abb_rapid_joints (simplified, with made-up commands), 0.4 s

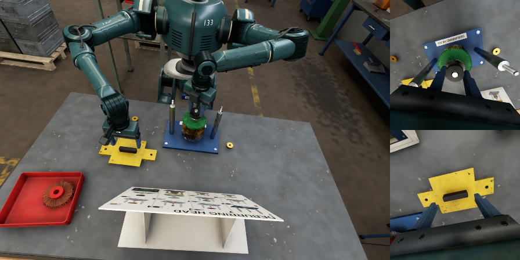R joints 91 34 -103 77 -87 78 -137, 546 -201 74, -1 0 -100, 0 -100 0, 89. L joints 111 24 -107 104 -73 78 47, 419 57 178, 0 0 -100, 47 88 0, 40. Torso joints 429. Base. Camera 949 25 713, -63 5 -78, -7 99 12
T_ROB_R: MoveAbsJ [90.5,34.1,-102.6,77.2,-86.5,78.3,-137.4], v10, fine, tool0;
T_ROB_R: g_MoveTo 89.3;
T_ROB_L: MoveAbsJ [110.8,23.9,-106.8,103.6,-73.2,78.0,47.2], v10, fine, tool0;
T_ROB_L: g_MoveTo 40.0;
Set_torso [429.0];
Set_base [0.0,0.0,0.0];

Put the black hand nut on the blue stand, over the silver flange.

T_ROB_R: MoveAbsJ [90.6,34.1,-102.5,77.2,-86.4,78.4,-137.5], v10, fine, tool0;
T_ROB_L: MoveAbsJ [107.8,24.4,-103.2,103.4,-75.8,81.0,-2.7], v40, fine, tool0;
T_ROB_L: g_MoveTo 29.1;
Set_torso [427.7];
Set_base [-0.1,0.0,0.0];
